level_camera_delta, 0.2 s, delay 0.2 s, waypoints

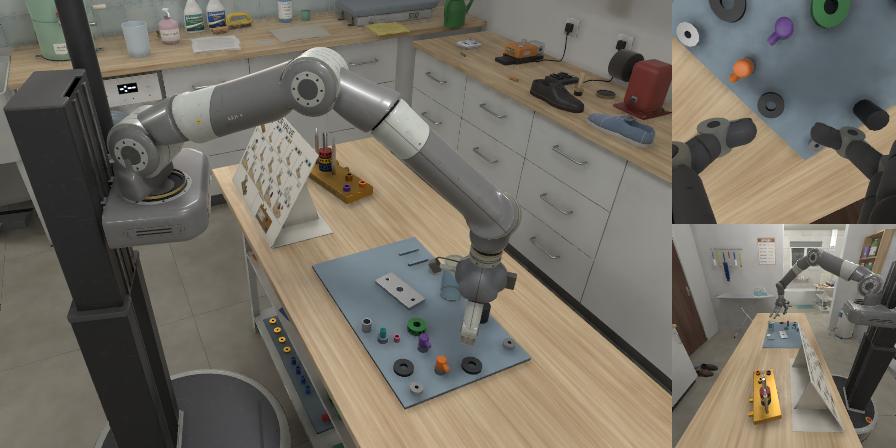R 281 825 831, -1 100 1, 34 -1 94, 52, tips 0 -39 161, 30 122 159, 0 36 163, -30 123 159. Base. Camera 936, 0 57 82, 100 0 0

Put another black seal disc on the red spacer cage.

R509542480500502499501t500500499i500502498m500500500r500503498 B500500500
